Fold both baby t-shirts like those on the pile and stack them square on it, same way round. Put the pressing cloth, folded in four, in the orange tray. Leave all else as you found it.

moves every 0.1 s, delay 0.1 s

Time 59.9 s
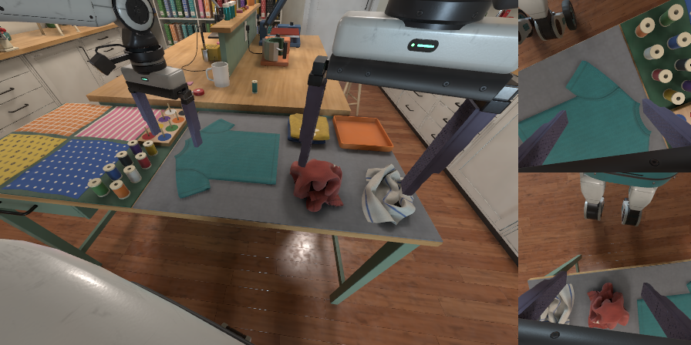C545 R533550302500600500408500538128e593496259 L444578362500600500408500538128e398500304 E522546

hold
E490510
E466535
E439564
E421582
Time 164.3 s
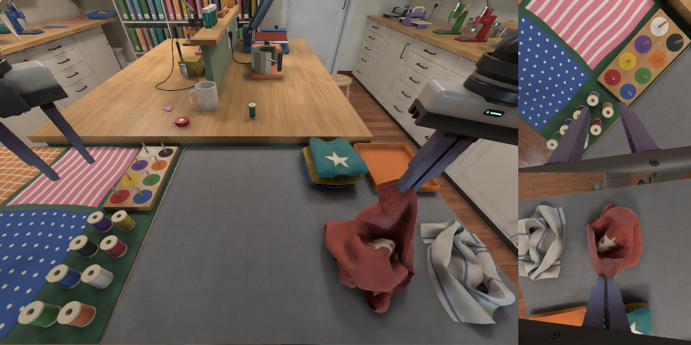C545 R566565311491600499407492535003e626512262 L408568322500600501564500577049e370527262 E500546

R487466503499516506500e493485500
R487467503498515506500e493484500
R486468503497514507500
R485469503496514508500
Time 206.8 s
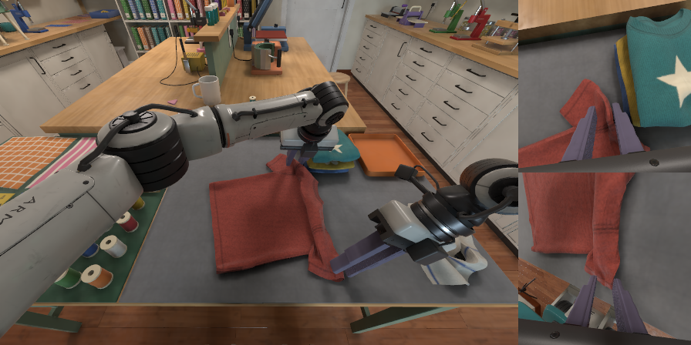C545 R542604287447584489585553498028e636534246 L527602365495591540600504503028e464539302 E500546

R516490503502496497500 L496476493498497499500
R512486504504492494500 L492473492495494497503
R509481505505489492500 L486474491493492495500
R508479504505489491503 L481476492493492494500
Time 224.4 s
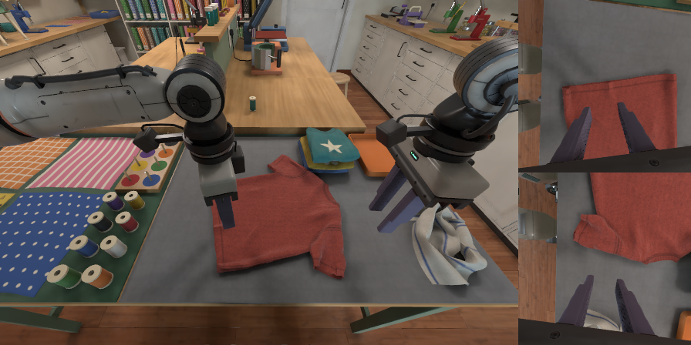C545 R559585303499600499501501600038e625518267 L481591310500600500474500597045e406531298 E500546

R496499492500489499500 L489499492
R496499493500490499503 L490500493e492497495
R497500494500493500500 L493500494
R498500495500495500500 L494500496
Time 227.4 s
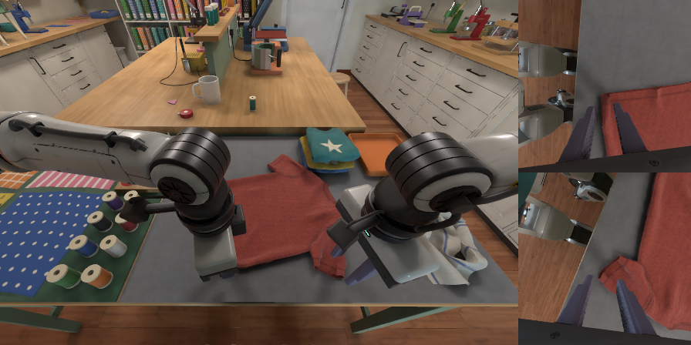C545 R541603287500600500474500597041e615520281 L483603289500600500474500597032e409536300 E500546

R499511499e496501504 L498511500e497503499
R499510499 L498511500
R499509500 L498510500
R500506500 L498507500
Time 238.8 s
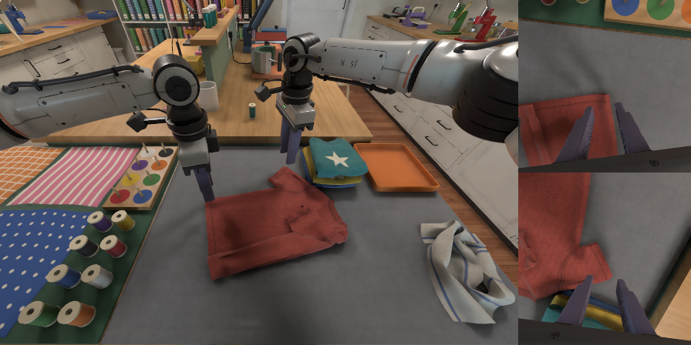C545 R520595362500600500474500596041e569522305 L468596330500600500475500597037e401534296 E500546

hold
hold
R499506501 L499505500
R499512501 L499511501
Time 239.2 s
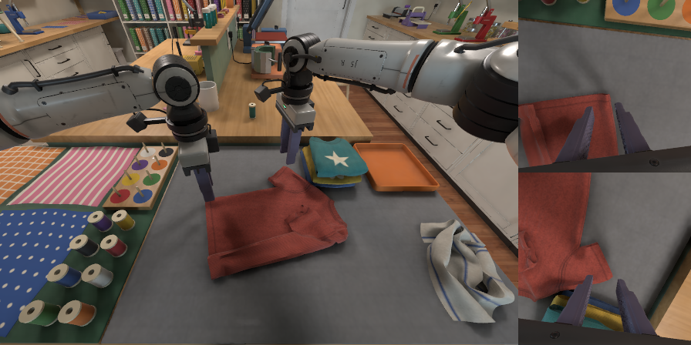C545 R520596362500600500474500596041e569523305 L468597330500600500475500597037e401534296 E500546

R498515501 L498514501
R498516501500501500500 L498514500
R499517501 L499515500
R500516501 L499515500
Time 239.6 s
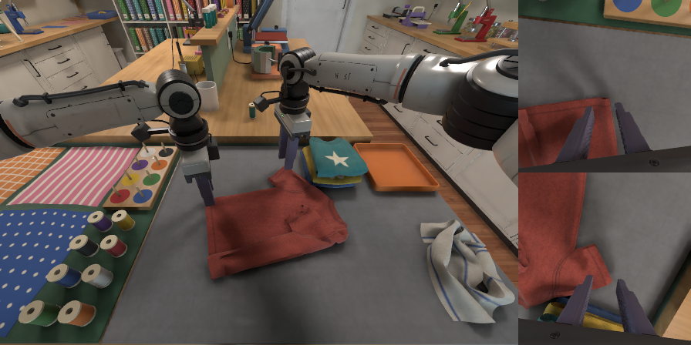C545 R520603362500600500475500597041e568526306 L468603330500600500475500597037e401537296 E500546

R500515501 L499514500
R499513501 L499512500
R499508501 L500507500
R500503500
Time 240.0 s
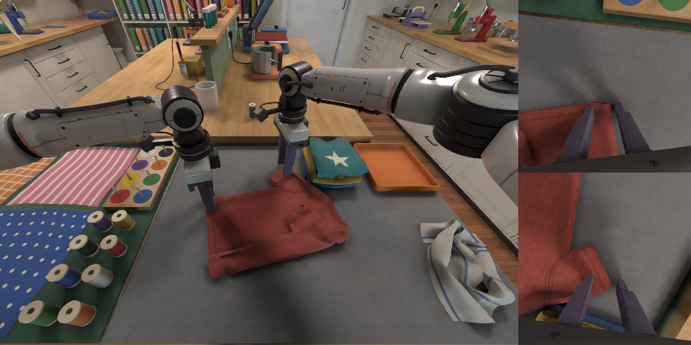C545 R519608363500600500475500597041e567529306 L467608330500600500475500597037e400540296 E500546

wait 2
L500500500
R500501500 L500501500
L500502500
R500502500
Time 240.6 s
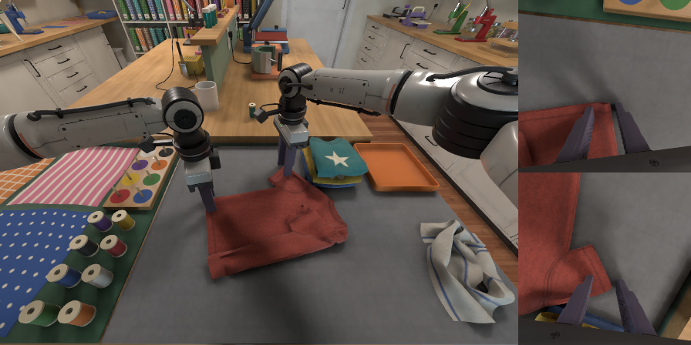C545 R519608363500600500475500597041e567529306 L467608330500600500475500597037e400540296 E500546

R500502500 L500501500
R500502500 L500502500
R500502500
R500502500 L500502500
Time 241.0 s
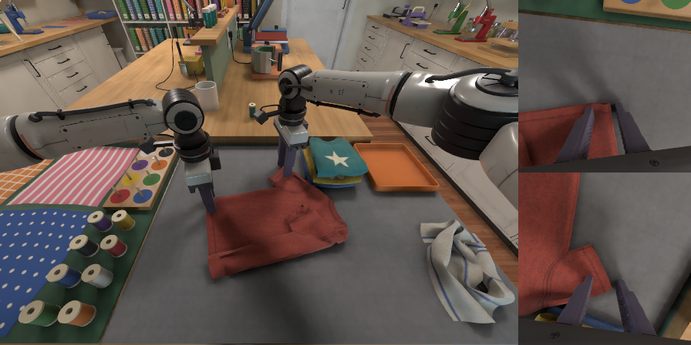C545 R519609363500600500475500597041e567530306 L467609330500600500475500597037e400540296 E500546

R500502500
R500503500
L500502500
L500503500
R500503500500500500495 L500503500500500500495
R500503499 L500503499
R501503498500500500489 L500502498500500500491
R501503497 L500502498
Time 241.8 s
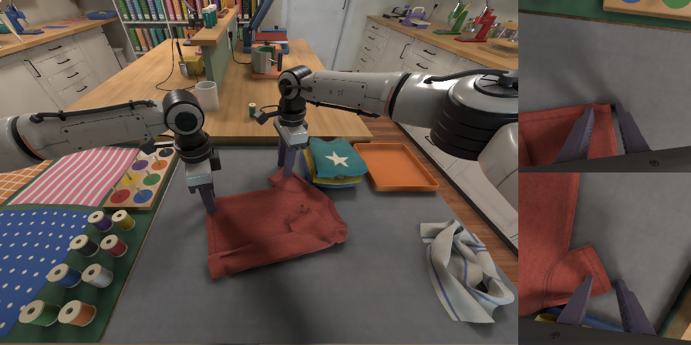C545 R519609362500600500475500597031e568530306 L468609330500600500475500597028e400540296 E500546

R501503498500500500493 L500503498500500500493
R501503497 L500503497
R501503497500500500496 L500503498500500500497
R501503496 L500503497
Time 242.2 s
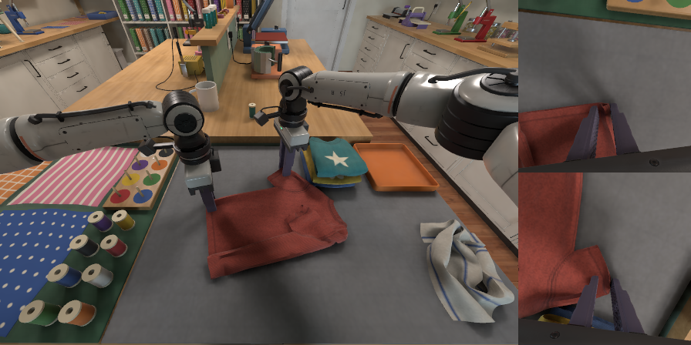C545 R520609361500600500474500597019e569529306 L468609329500600500475500597018e400540296 E500546

R501503497500500500494 L500503497500500500495
R502504496 L501503496
R501504497500500500494 L500504497500500501494
R502503495500500500494 L501504495500500501494
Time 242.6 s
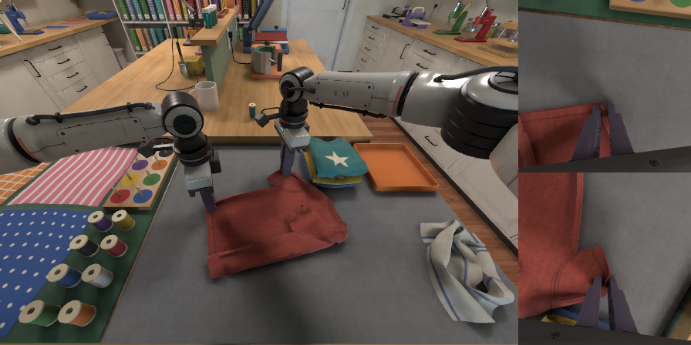C545 R520609360500600500474500597005e571529306 L468609328500600500475500597005e400540296 E500546

R502504496 L501504496
R502504496
R501504497499500499500 L500504497
hold
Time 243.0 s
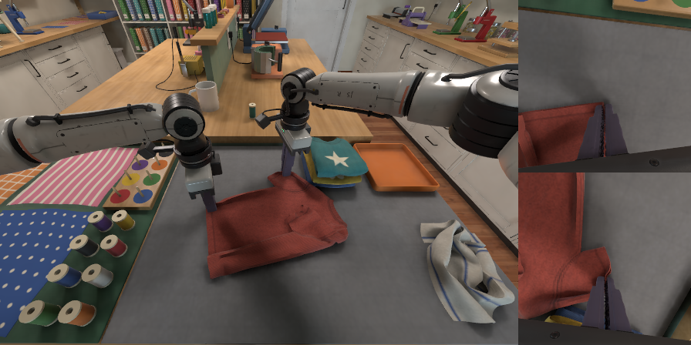C545 R520609359499600501475499597003e572528305 L468609327500600501475499597004e400540296 E500546

hold
hold
R501500497500500500500 L500503497500500500500
R502496495 L500501497501500500500
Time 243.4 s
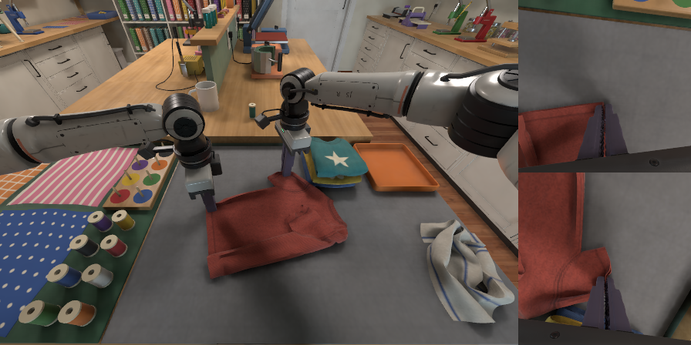C545 R520609359500600501475499597003e572528305 L468609327500600501475499597004e400540295 E500546

R502492494501500501500 L501499496502500501500
R502488493502500501500 L501497496503500501500
R503485490503500501500 L501495496504500501495
R504485487504500501500 L501493496505500501500
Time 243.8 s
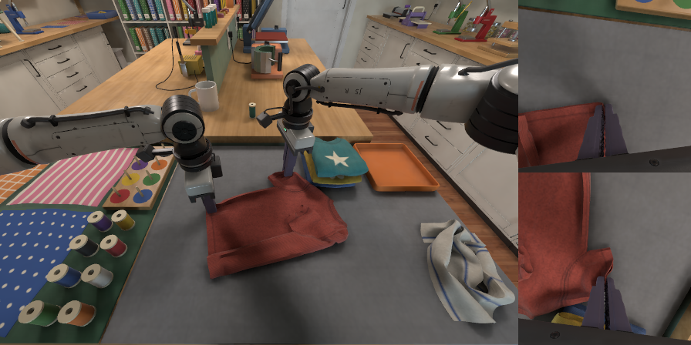C545 R521605356499600503475497597003e578524303 L469608325499600505475495597004e399539295 E500546

R504485484504500501500 L501493495505500501500
R505486483503500501500 L501494495505500501500
R505488481503500501500 L501494495505500502500
R505489480503500501500 L501495495505500502500
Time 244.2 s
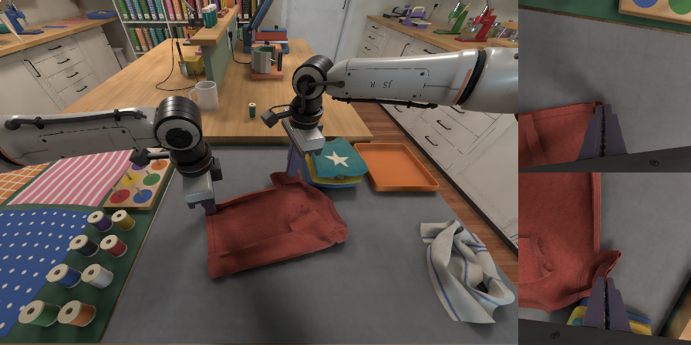C545 R523599349497600509475490596003e587519299 L469605323497599513475487596003e399538295 E500546

R506490479503500501500 L502495494505500501500
R506492478502500501500 L502496493505500501500
R506494477503500500500 L502497493505500502500
R506495476503500500500 L502497493505500502500
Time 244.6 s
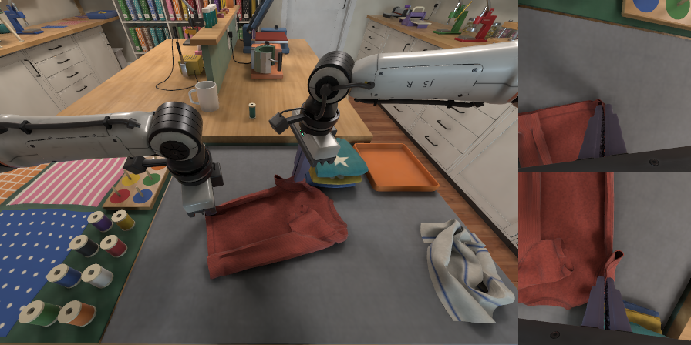C545 R526595339496599514475485596003e595515295 L470603321495598521475479595003e399536295 E500546

R506496476503500501500e516492488 L502498493506500501500
R507498476503500501500 L502499493506500501500
R507500477503500501500 L502499492505500501500
R506502477503500501500 L502500493505500502500
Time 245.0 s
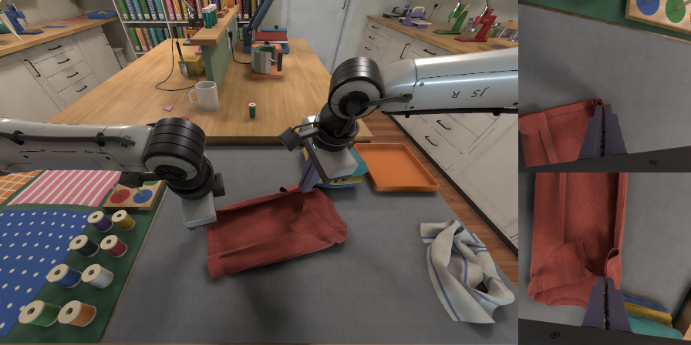C545 R529593329495598520475479595003e603513289 L471602317493595529476470592003e400536296 E500546

R505504478503500501500 L502501494505500502500
R505505480503500501500 L502502494505500501500
R505507481503500501500 L501502494505500501500
R505509482 L501503494505500502500
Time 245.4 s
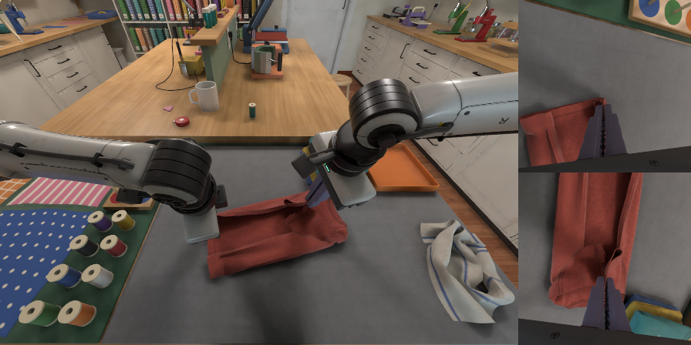C545 R531595319493596525475474593003e608514286 L472603315491593536476462590003e403536297 E500546

R505510484502500500500 L501504495505499502500
R504511486503500501500e505503496 L501505496505499502500
R503511488503500501500e504503497 L501505496505500501500
R502510491503500500500e503505500 L501504497504501501500
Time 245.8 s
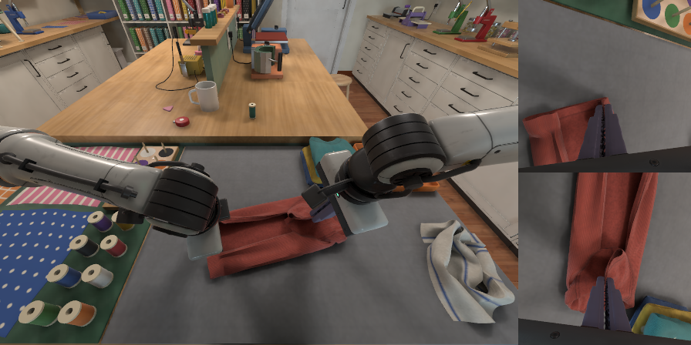C545 R533600312492595529476470592003e610515284 L472604313488589543477455586003e407537299 E500546

R502510494502500500500e501505501 L500504498503500501500
R501508496501500501500e501504500 L500503499502500501500
R500504498
L500501500
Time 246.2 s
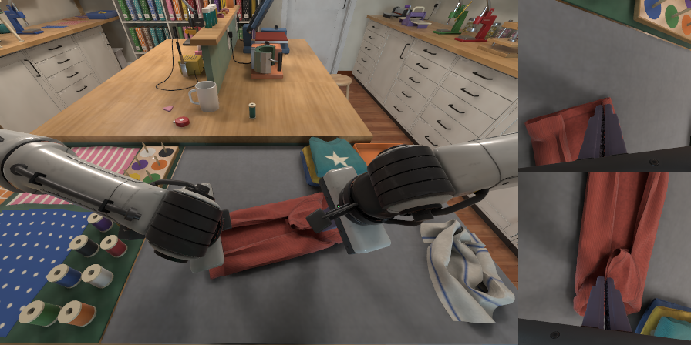C545 R533603310491594532476467591003e611517284 L472606312487587547478451584003e409538300 E500546

hold
hold
R501499500501500500506 L500499499501500500510
R501499499501500500515 L500498499501500500516
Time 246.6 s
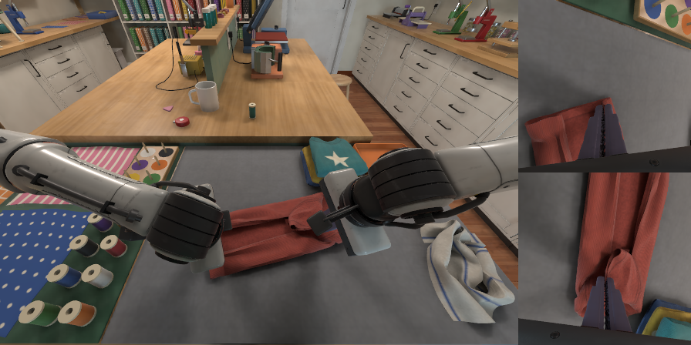C545 R534603310491594532476466591003e611517284 L472606311487587547478451584003e409538300 E500546

R500499498 L501497499
R500498499500500499525 L501497499501500500523
R500498499 L500497498
R500498499501500500500 L500498498
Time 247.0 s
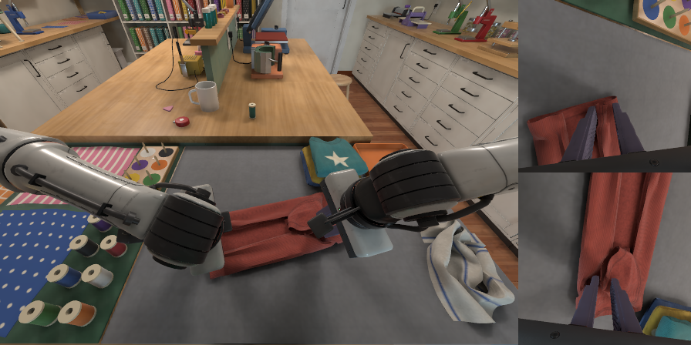C545 R534603309492594533476466591028e611516284 L472605311487587548478450584028e409538300 E500546

hold
L500499500
hold
L500500500
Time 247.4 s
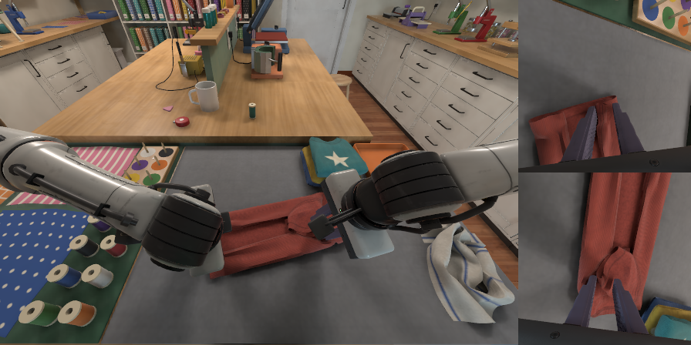C545 R534602309492594534476465591028e611516284 L472604311487587548478450584028e410538300 E500546

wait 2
R501500496498500500500 L501500496498500499500
R502500492496500499500 L503500492496500499500
R504500489494500498500 L504499488494500498500
R504500487493500498500 L505499485492500498500e499497500
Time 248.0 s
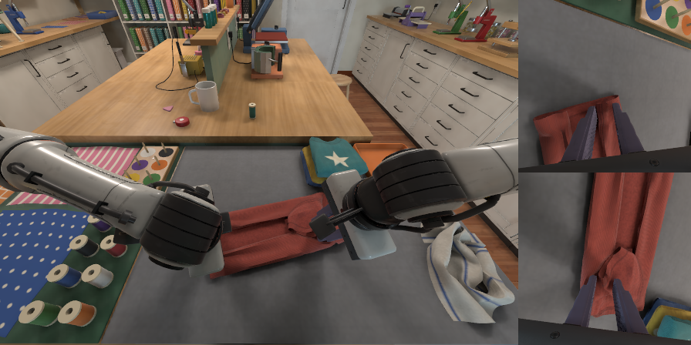C545 R534602307492595530476469592028e611516283 L473604308488589545477454586028e409538300 E500546

R503499487492500498500 L504498485491500498500
R503499488492500498500 L504497486491499498503
R502499491492500498500 L501497487492498497500
R501497493492501498503 L500496489493497497504
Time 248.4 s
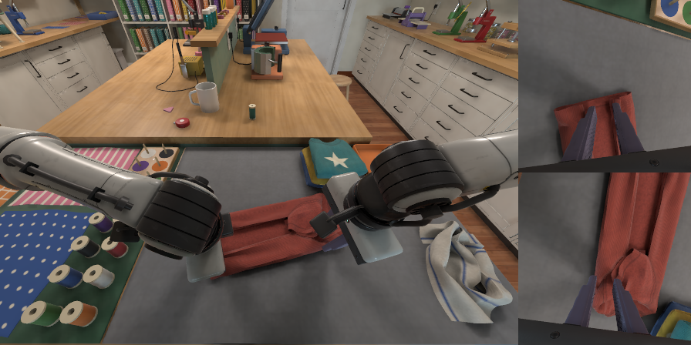C545 R536603301495598518475481595028e611516284 L475604302491594533475466591028e408538300 E500546

R500496496492503498500 L500495490493495497500
R500495497493504498504 L499494491493494497500
R500494498493504498500 L499494491494493497500
R499492498493505498500 L499493491495493497500
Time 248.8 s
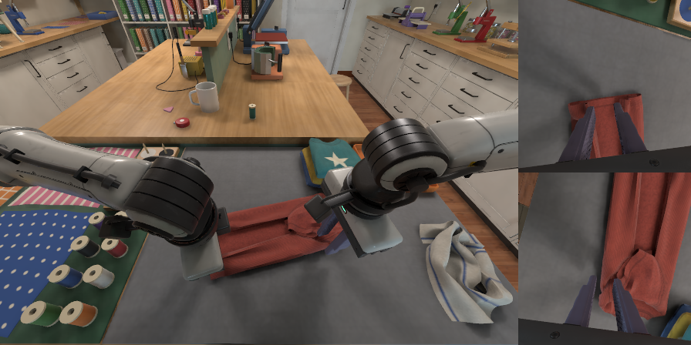C545 R536601299499600507479493597032e609514285 L475602297494597522467477591032e405538298 E500546

R498490499494505499500 L499492492494493498503
R497489499494505499503 L499491493494494498500
R496488498493505498500 L500490493494494497500
R495487499494504498500 L500490494495494497500
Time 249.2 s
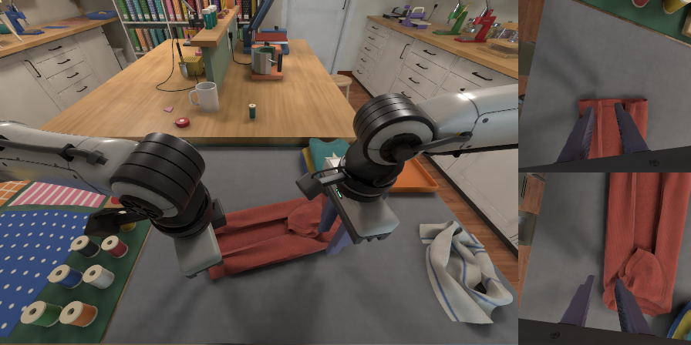C545 R535596299501600497486503599035e606513287 L474598294496599514457486589035e403537297 E500546

R495489500495503499500e492493501 L499492496496495498500
R497492500496503499500 L500494497497496498500
L500496498498498499500
hold
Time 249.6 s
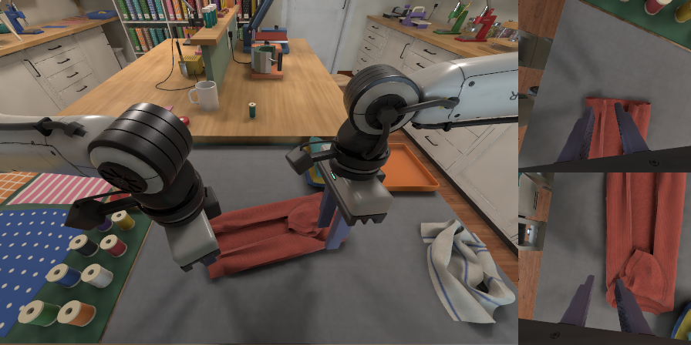C545 R533591299503599490491510599035e603509287 L474593292499600508450493586035e401536296 E500546

hold
hold
R498500503500503500500 L500500500500498500500
R497499506500505499500 L500500499500495500500
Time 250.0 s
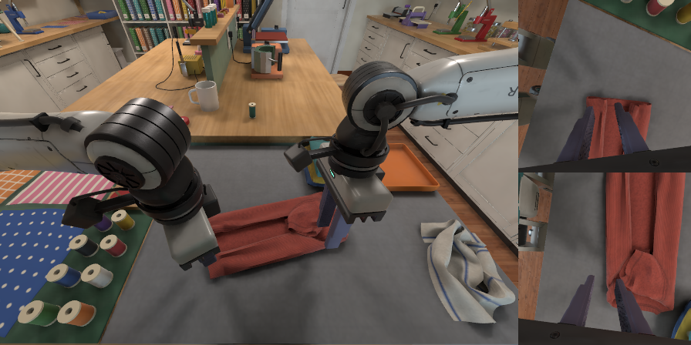C545 R533591299503599490493510599035e603509288 L474593292498600507449493586035e401536296 E500546

R495499509500507499500 L500500498500493500500
R493499511499509499500 L500501498499491499500
R490499512499512498500 L501501497499489499500
R488499514500513498500 L501500497500488499500e500495500
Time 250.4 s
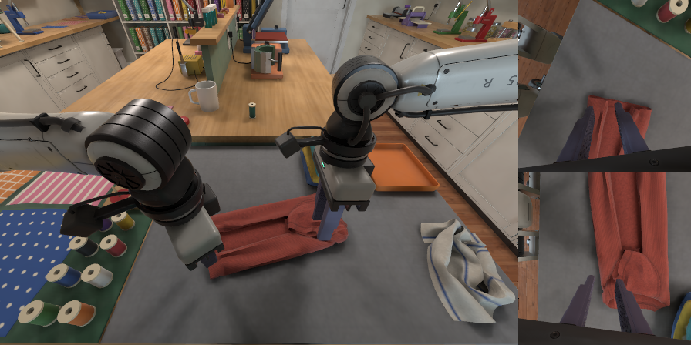C545 R530590304504599488507511599035e598509290 L474594291498600506438494578035e401536296 E500546

R486499514500514498500 L500500497500488500500
R485498512500514498500 L500500497499487500503
R484499511500514498500 L500500497499487499500
R483500511499514498500 L501500498500487499500
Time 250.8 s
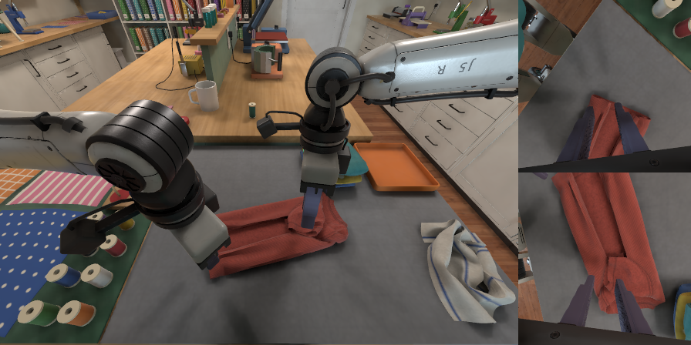C545 R523590309504599487529511595035e590507294 L474593290498600505424495565035e402534296 E500546

R482500510499514498500 L501500498500487499500
R482500509500513498503 L501501498500488499500
R481500508500513498500 L500501497499488499500
R480499508500514498500 L501501498499487499500
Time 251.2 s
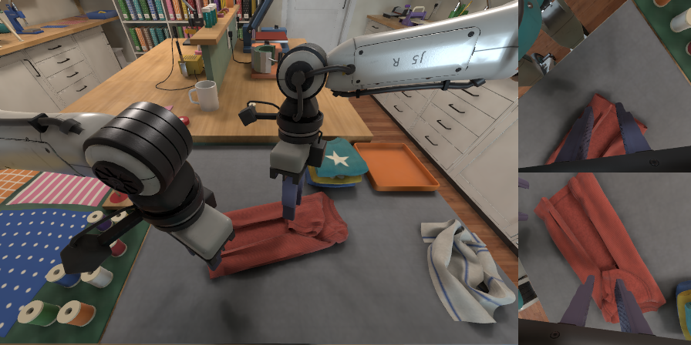C545 R515590313505599485548511587035e581507298 L475594289498600505413496549038e402534297 E500546

R480500508500514498500 L501500499500487499500
R479500506500514498500e478497504 L501500498500487499500
R478500506500514498500e477496503 L501501498499487499500
R476500505500514498500 L501501499499487499500
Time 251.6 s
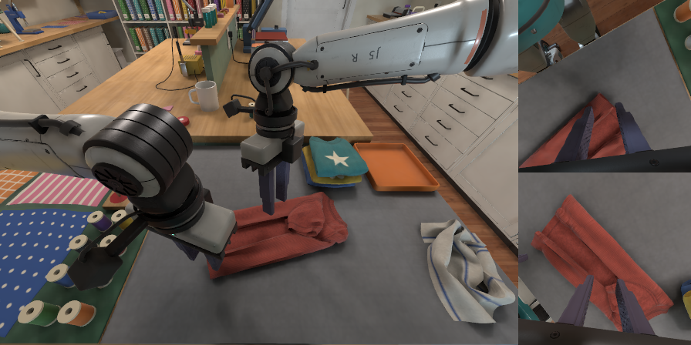C545 R506590316505598483566509574038e571507300 L475594288499600504405498530038e402534297 E500546

R474502504501513498500 L501501500500488500500
R472503502501513498500 L501501500500488500500
R471503501501514498500 L501502500500487499500
R470504500501514498500 L500503499500487499500
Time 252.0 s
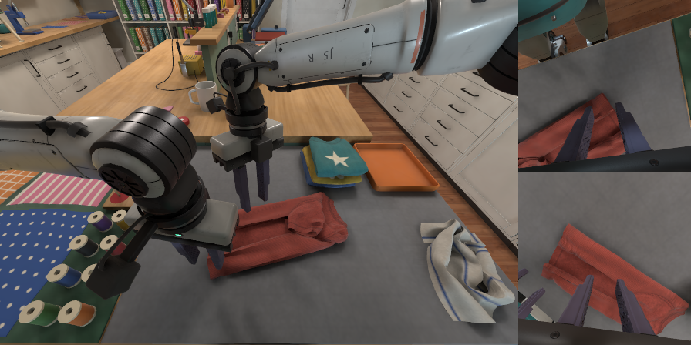C545 R494591318505598483581506559038e558508301 L476595288499600503401499511038e402535297 E500546

R469506498501514498500 L500505499500487500500
R469507498501514498500 L501506500500487500500
R470507497501513498500 L502507500500488499500
R471508497501513498500 L502507500500488499500
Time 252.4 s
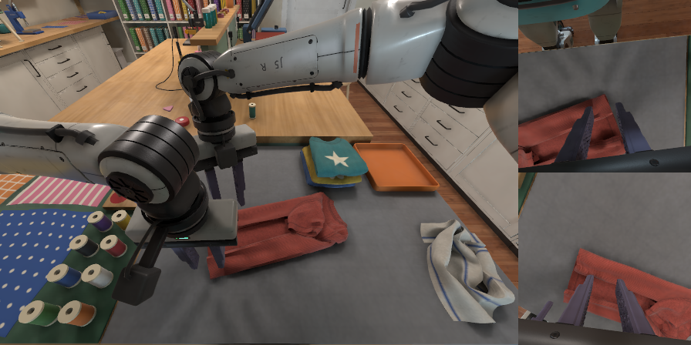C545 R480594316505598483591502541038e545510300 L476597288499600503400499492038e403536297 E500546

R475510496501511499500 L501507500500489500500
R480513496501509499500 L501506501500490500500
R485513497501507499500 L500505500500493500500
R488511497500504500500 L500503500500495500500
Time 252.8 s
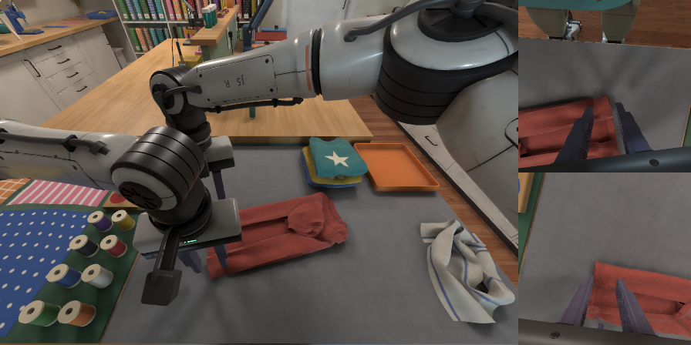C545 R471599315505598483596500527038e536514299 L476600288499600503403499477038e403537297 E500546

R493506498500502500500 L500501500501497499500
hold
R500500500 L500500500500500500500
hold
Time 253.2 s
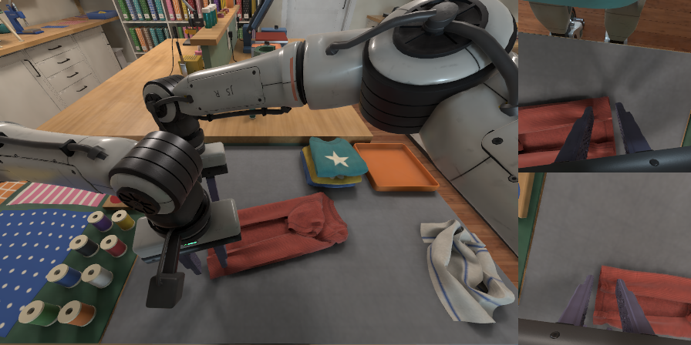C545 R469600314505598483597500525038e534515299 L476600288499600503403500474038e403537297 E500546

R501501500 L500501500
R501504500 L500505500
R501508500 L501509500
R501511500 L501511500
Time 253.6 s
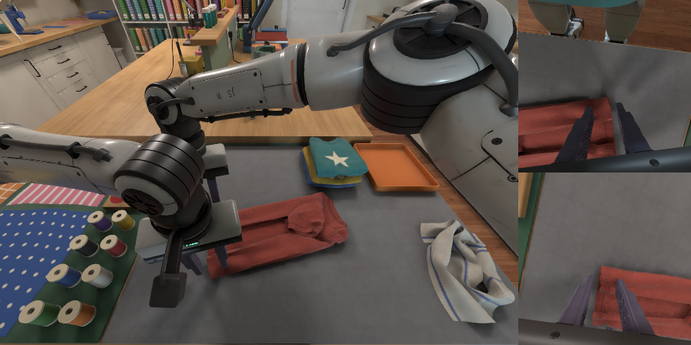C545 R470602314505598483597500525038e534516299 L477602288499600503403500474038e403539297 E500546

R501511500 L501512500
R501511500 L500511500
R501510500500499501500 L500510500
L500506499
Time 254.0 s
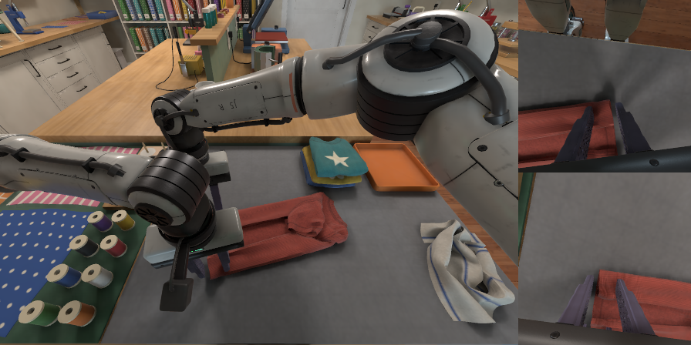C545 R470607314504598483597500526038e534518300 L477607288499600503403500474038e403542297 E500546

R500502500500500500500
hold
L500501500
hold
R500501500
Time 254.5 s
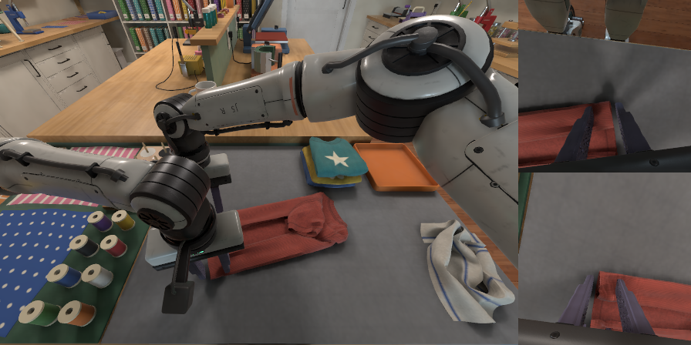C545 R470607314504598483597500526038e534519300 L477608288499600503403500474038e403542297 E500546

R500502499 L500501500
R500503499 L500502500
R500503500
R500503500 L500501500
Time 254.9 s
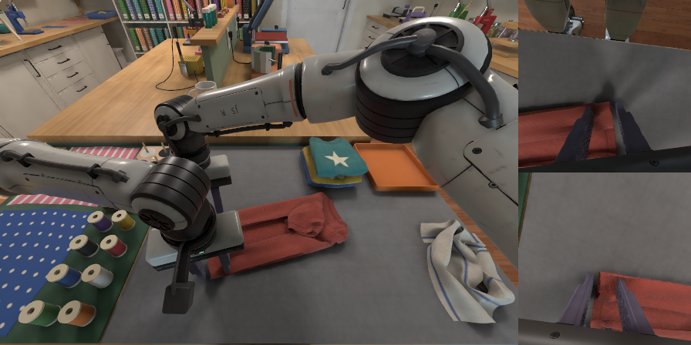C545 R470608314504598483597500526038e534519300 L477608288499600503403500474038e403542297 E500546

R501503499 L500502500
hold
L500502500
R500503500
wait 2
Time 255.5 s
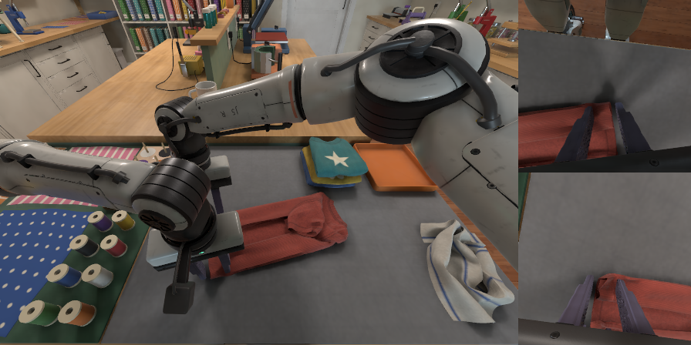C545 R470609314504599483597500526038e534519300 L477608288499600504403500474038e403542297 E500546

hold
L500503500
R500503499500500500496 L500502500499500500496
R501503500 L501502500
R502503500500500501492 L502502500500501501492
R502503500 L502502500
R501502500499500501494 L503502501500500500488
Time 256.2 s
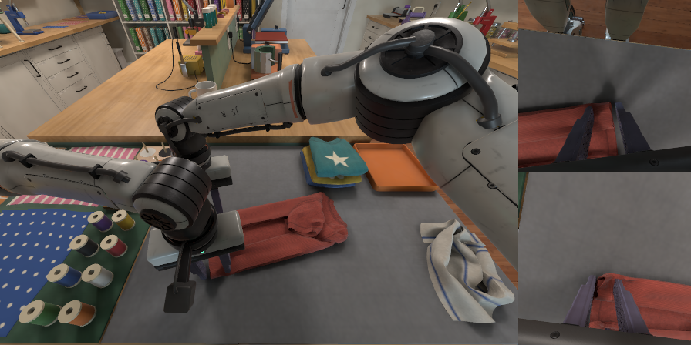C545 R471609315504599484597500526031e535519300 L477608288499600504403500475030e404542298 E500546

R502503500
R502503500500500500496 L501503500499500500495
L502503500
R502503500500500500496 L502502500499500501496
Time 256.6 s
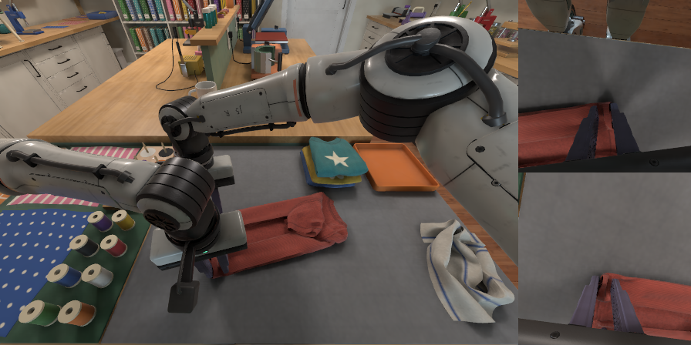C545 R472609315505599484597500526021e535519300 L478609288499600503403500475021e404543298 E500546

L502502501
R502503500499500501495 L501503501500500500495
R503503500 L502503500500500500500
R503503500500500500494 L502502500500500500493
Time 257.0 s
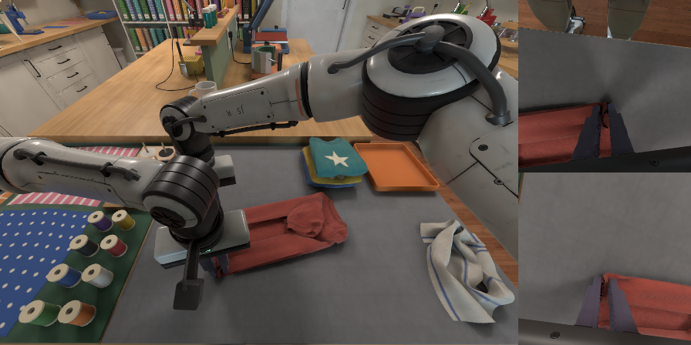C545 R473609315504599483597500526013e537519301 L479609289499600504403500475013e406543299 E500546

R504503501500500500494 L504503501499500500493
R504503501 L504503501
R504503501 L504502501
L503502501500500500500
